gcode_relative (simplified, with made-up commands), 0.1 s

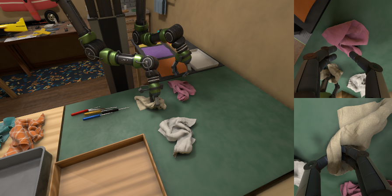R 482 131 31, -1 0 -100, -100 4 1, 0, tips 0 -19 143, 12 -4 143, -12 -6 144. L 396 335 128, 0 0 -100, 81 58 0, 30, tips 0 24 146, 12 -23 146, -12 -23 147. Base. Camera 985 -63 600, -69 21 -70, 32 95 -4

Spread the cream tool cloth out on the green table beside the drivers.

T1 G91 G1 X1.4 Y0.4 Z0.0
T2 G91 G1 X0.0 Y0.0 Z0.0 A0.0 B0.0 C0.0 S30.3
